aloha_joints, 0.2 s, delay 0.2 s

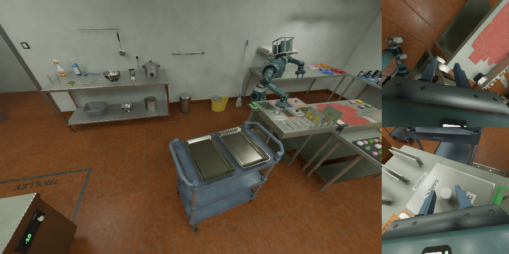R joints 78 83 -109 112 -144 94 131, 332 -568 949, -1 -77 -64, -100 0 1, 47. L joints 56 85 -49 138 79 -80 -48, 367 297 1074, 36 -7 -93, 91 -18 37, 42. Torso joints 470. Base. Camera 424 -2271 1882, -46 61 -64, 78 62 3
[0.973, 1.477, -0.860, 2.409, 1.372, -1.399, -0.840, 0.38, 1.360, 1.454, -1.903, 1.960, -2.516, 1.646, 2.292, 0.42, 0.470, 0.000, 0.000, 0.000]

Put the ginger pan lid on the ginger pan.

[0.973, 1.475, -0.860, 2.409, 1.372, -1.400, -0.839, 0.38, 1.439, 1.492, -1.791, 2.029, -2.400, 1.646, 2.260, 0.42, 0.470, 0.000, 0.000, 0.000]
